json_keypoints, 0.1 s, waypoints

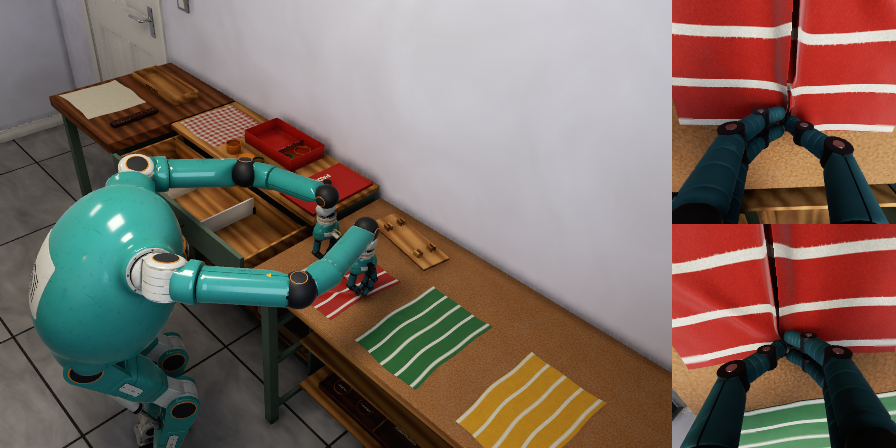R 641 -212 823, 1 1 -100, 98 22 1, 0, tips 0 -5 146, 12 8 148, -12 9 147. L 598 -40 824, 2 -2 -100, -97 -25 -1, 0, tips 0 8 147, 12 -7 148, -12 -7 147. Base. Camera 16 -1370 2082, 33 72 -61, 92 -38 5
{"right": {"points": [639.5, -213.0, 943.4, 631.1, -214.0, 823.3, 650.6, -209.6, 823.6], "thumb": [0.0, -5.2, 145.8], "index": [11.5, 8.0, 147.7], "middle": [-11.5, 9.4, 146.8]}, "left": {"points": [595.8, -37.7, 944.4, 588.2, -42.8, 824.3, 607.6, -37.9, 824.6], "thumb": [0.0, 8.5, 146.6], "index": [11.5, -6.7, 147.7], "middle": [-11.5, -7.0, 147.5]}, "base": [0.0, 0.0, 0.000]}

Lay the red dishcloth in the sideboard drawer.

{"right": {"points": [638.9, -213.9, 965.3, 630.5, -214.8, 845.2, 650.0, -210.5, 845.4], "thumb": [0.0, 8.7, 138.8], "index": [11.5, -5.3, 142.1], "middle": [-11.5, -0.5, 142.8]}, "left": {"points": [595.2, -37.6, 965.9, 587.5, -42.7, 845.9, 606.9, -37.8, 846.1], "thumb": [0.0, -7.9, 138.5], "index": [11.5, 7.8, 141.5], "middle": [-11.5, 4.3, 142.0]}, "base": [-0.2, 0.8, 0.000]}
